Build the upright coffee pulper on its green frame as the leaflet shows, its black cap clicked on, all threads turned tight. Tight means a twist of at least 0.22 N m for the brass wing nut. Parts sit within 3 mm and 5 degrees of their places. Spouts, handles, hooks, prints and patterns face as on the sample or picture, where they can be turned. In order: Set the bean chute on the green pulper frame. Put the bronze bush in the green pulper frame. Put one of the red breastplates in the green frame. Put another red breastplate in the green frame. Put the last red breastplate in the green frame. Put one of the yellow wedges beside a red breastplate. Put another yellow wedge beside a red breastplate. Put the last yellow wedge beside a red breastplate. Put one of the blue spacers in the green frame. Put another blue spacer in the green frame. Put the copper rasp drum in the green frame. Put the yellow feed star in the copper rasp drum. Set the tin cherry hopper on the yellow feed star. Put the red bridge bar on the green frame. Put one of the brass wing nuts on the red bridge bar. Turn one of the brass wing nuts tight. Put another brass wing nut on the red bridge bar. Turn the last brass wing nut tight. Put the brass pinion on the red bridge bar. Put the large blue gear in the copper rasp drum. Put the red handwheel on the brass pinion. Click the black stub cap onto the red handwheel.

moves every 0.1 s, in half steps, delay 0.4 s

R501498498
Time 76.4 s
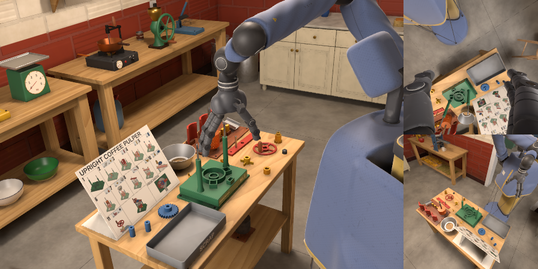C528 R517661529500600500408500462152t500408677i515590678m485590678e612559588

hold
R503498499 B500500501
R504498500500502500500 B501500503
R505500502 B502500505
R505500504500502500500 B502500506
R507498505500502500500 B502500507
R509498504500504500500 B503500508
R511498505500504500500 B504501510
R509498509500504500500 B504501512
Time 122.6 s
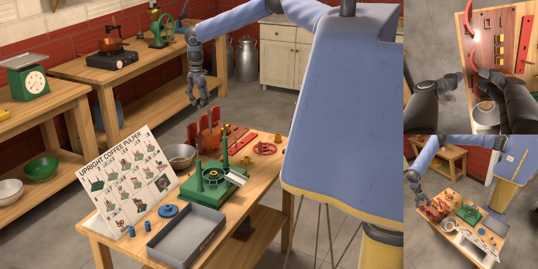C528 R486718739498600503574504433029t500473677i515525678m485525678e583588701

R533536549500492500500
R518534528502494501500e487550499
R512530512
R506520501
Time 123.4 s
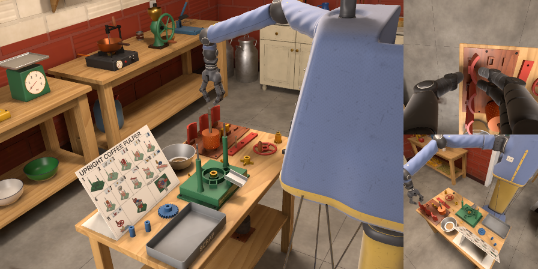C528 R503728766498600501584502446029t500473677i515525678m485525678e586599703

hold
R500510496
R500524496
R502532496
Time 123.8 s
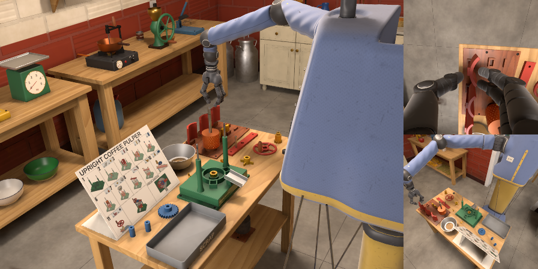C528 R503730766498600501584502446029t500473677i515525678m485525678e586600703

R501532498t500505500i500495500m500495500
R501528498i500494500
R502520496t500505500m500495500
R502512495t500505500i500494500m500494500
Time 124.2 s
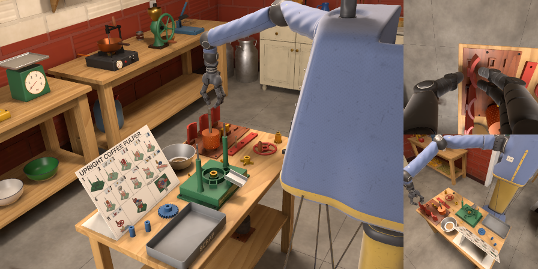C528 R503732766498600501584502446029t500473677i515525678m485525678e585602702

R502504496t500505500i500494500m500494500
Rt500501500i500494500m500494500
R501498498t500502499i500498499m500499499
Rt500516493i500489495m500489495
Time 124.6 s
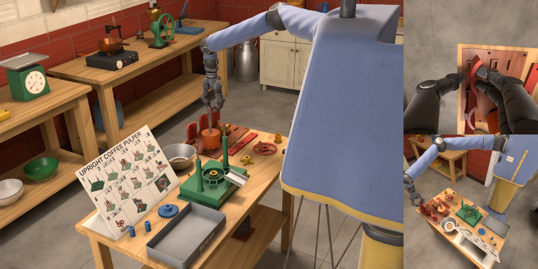C528 R503739766498600501584502446020t500478677i515520678m485521678e583606702

Rt500530485i500480490m500480490
Rt500538479i500472486m500472487
Rt500536479i500472486m500472486
R502494496
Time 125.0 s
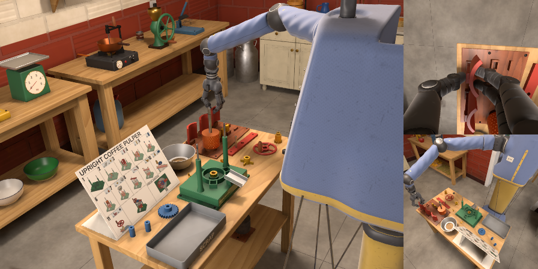C528 R503740766498600501584502446015t500479677i515516679m485517679e583607702

R502490496
R502486496t500535480i500471486
R502476496
R502468496
